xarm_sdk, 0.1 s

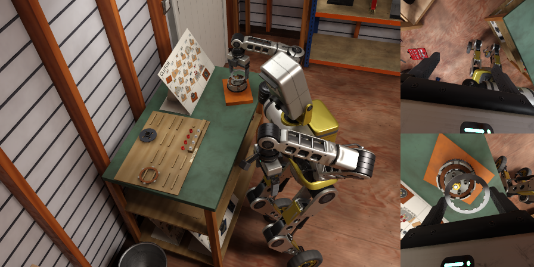R 64 -574 163, -1 2 -100, -55 83 2, 91. L 283 288 466, 0 0 -100, 0 -100 0, 110. Base. Camera 598 952 1527, -12 -65 -75, -95 29 -10
right.set_servo_cartesian([63.6, -574.4, 162.8, 179.1, 0.2, -146.3])
right.set_gripper_position(701)
left.set_servo_cartesian([282.8, 287.8, 465.6, -180.0, 0.0, 0.0])
left.set_gripper_position(850)
base.move(0.0, 0.0, 0.0)

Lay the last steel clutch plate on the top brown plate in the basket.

right.set_servo_cartesian([67.0, -597.1, 148.8, 179.3, 0.1, -146.3])
right.set_gripper_position(685)
left.set_servo_cartesian([282.8, 287.7, 466.0, -179.9, 0.0, 0.0])
